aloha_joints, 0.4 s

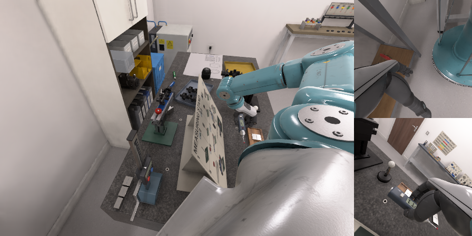R joints 82 92 -115 95 69 -88 159, 200 -628 944, 0 -4 -100, -85 -53 2, 23, tips 15 27 124, 21 65 125, 4 66 125. L joints -26 29 -32 63 -1 -17 43, 9 325 582, -47 0 -88, -88 0 47, 96, tips 15 12 123, 21 -106 124, 4 -106 125. Torso joints 416. Base. Head -48 45. Camera 91 -61 1476, 47 -53 -71, -74 -67 0
[-0.457, 0.513, -0.560, 1.108, -0.014, -0.291, 0.752, 1.00, 0.015, 0.012, 0.123, 0.021, -0.106, 0.124, 0.004, -0.106, 0.125, 1.439, 1.601, -2.012, 1.666, 1.197, -1.544, 2.776, 0.24, 0.015, 0.027, 0.124, 0.021, 0.065, 0.125, 0.004, 0.066, 0.125, 0.416, 0.000, 0.000, 0.000, -0.839, 0.785]

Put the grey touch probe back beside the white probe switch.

[-0.457, 0.513, -0.560, 1.107, -0.014, -0.290, 0.752, 1.00, 0.015, 0.012, 0.123, 0.021, -0.106, 0.124, 0.004, -0.106, 0.125, 1.401, 1.544, -2.037, 1.585, 1.261, -1.491, 2.820, 0.09, 0.016, 0.041, 0.121, 0.020, 0.057, 0.122, 0.004, 0.062, 0.123, 0.416, 0.000, 0.000, 0.000, -0.841, 0.787]
